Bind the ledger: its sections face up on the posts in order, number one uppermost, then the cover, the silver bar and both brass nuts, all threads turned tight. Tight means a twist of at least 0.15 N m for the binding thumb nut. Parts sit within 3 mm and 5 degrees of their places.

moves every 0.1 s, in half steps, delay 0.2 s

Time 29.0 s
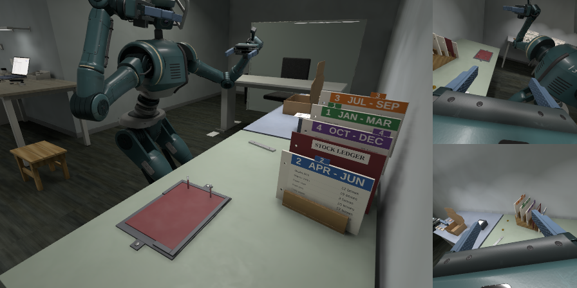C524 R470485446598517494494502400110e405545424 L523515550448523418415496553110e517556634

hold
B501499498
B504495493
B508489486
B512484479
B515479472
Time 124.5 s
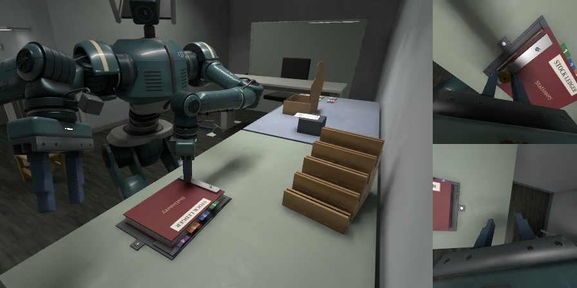C524 R439561325514590458483461410046e363530372 L479593401499600500504500400029e527542458

hold
L500500500500548500491
L500500500501594498500
L500500500501610498500
L500500500500610500500
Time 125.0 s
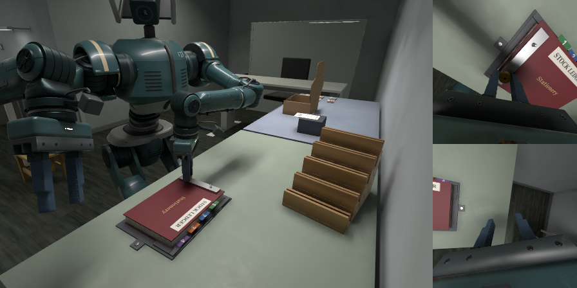C524 R439561325514590458483461410046e363530372 L479593401499600500479500402023e527542458

L500500500500612500500
L500500500500612500500
L500500500500612500500
L500500500500610500500
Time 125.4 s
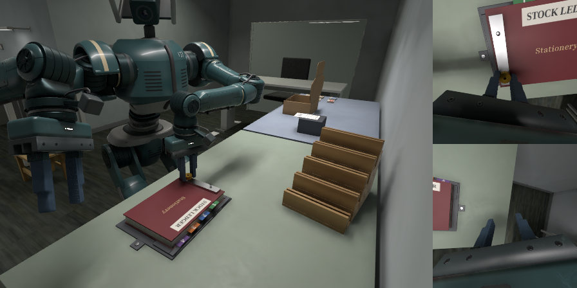C524 R439561325514590458483461410046e363530372 L479593401500600500414500449023e528538458

L500500500500610500500
L500500500500612500500
L500500500500612500500
L500500500500612500500e500498500
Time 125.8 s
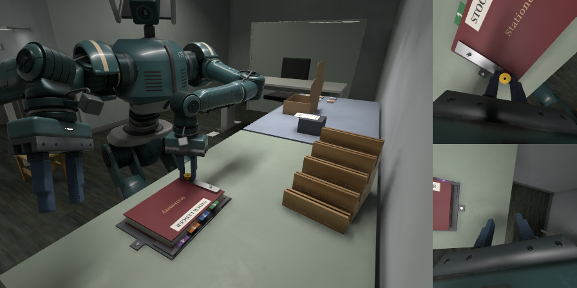C524 R439561325514590458483461410046e363530372 L479593401500600500408500540023e528535457

L500500500500612500500
L500500500500612500500
L500500500500612500500
L500500500500610500500
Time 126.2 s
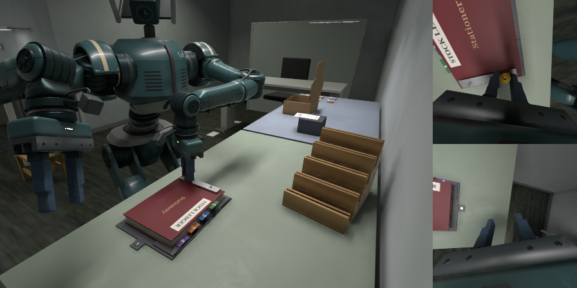C524 R439561325514590458483461410046e363530372 L479593401500600500458500591023e528534457

L500500500500610500500
L500500500500612500500
L500500500500612500500
L500500500500612500500
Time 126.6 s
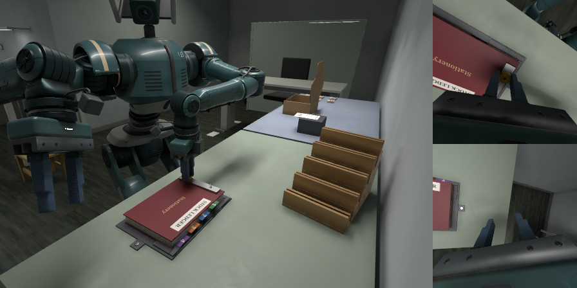C524 R439561325514590458483461410046e363530372 L479593401500600500549500587023e528532457

L500500500500612500500
L500500500500612500500
L500500500500610500500
L500500500500596500500
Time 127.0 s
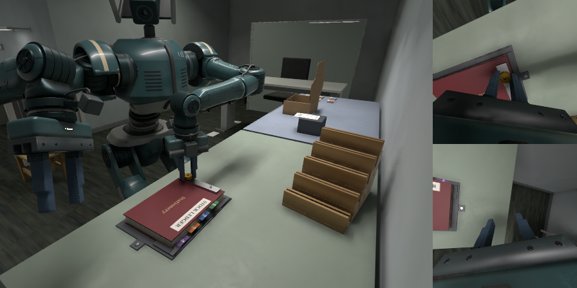C524 R439561325514590458483461410046e363530372 L479593401500600500595500532023e528531457

L500500500500520500500
L500500500500436500509
L500500500500396500500
L500500500500388500500
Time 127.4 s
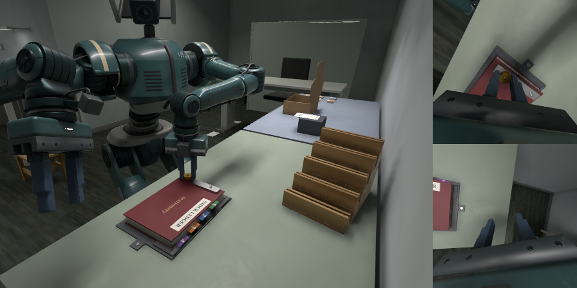C524 R439561325514590458483461410046e363530372 L479593401500600500600500496023e528530457

L500500500500388500500e501510502
L500500500500388500500
L499500502500388500500
L500500500500388500500
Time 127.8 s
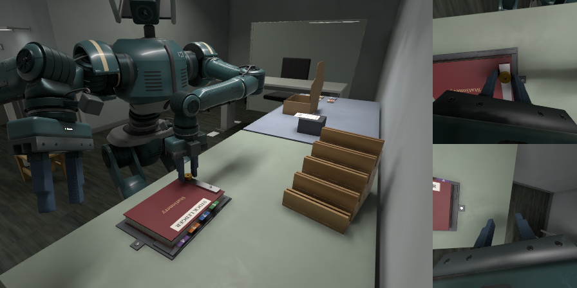C524 R439561325514590458483461410046e363530372 L479593401500600500562500578032e528531457

L500500500500388500500
L500500500500390500500
L500500500500390500500
L500500500500388500500
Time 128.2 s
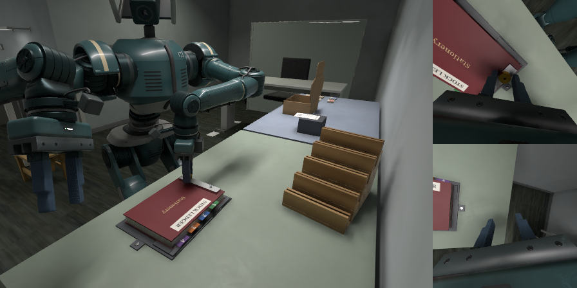C524 R439561325514590458483461410046e363530372 L479593401500600501494499600032e528532457

L500500500500388500500e499516502
L500500500500388500500
L500500500500388500500
L500500500500390500500
